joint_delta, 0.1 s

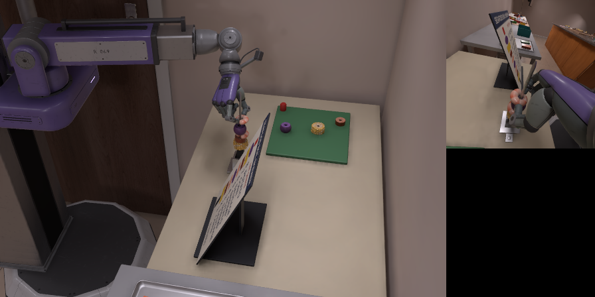R joints -8 90 82 -44 -91 127, 656 -59 171, 38 -15 -91, -36 -93 1, 8, tips 17 28 104, 17 68 105, 7 32 73, -8 29 66, -17 31 59. Torso joints 628. Base. Camera 804 -1246 1030, -13 77 -63, 99 15 -3

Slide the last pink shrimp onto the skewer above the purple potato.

R500488500502509508492t500506497i501494497m500500498r500500497l501500499 B500500500
